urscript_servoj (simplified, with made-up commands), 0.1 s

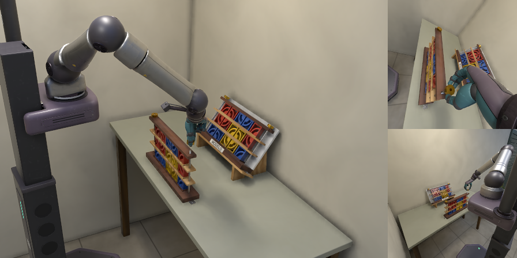R joints 83 60 45 93 -3 47 -103, 413 -276 263, -1 0 -100, 60 80 0, 22, tips 15 28 124, 24 65 125, 6 65 125, -10 43 56, -22 42 51. Torso joints 888. Base. Camera -317 -1326 960, 51 73 -45, 83 -56 4
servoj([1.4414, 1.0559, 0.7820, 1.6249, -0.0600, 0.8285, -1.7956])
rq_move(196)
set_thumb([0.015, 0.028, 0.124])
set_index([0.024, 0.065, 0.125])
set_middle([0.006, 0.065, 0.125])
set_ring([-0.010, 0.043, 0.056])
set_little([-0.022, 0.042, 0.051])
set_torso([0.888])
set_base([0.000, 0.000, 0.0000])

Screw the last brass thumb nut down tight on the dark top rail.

servoj([1.4421, 1.0540, 0.7825, 1.6288, -0.0593, 0.8257, -1.7948])
rq_move(236)
set_thumb([0.016, 0.042, 0.120])
set_index([0.023, 0.059, 0.124])
set_middle([0.006, 0.058, 0.123])
set_ring([-0.010, 0.044, 0.056])
set_little([-0.021, 0.041, 0.052])
set_base([0.000, 0.000, -0.0001])
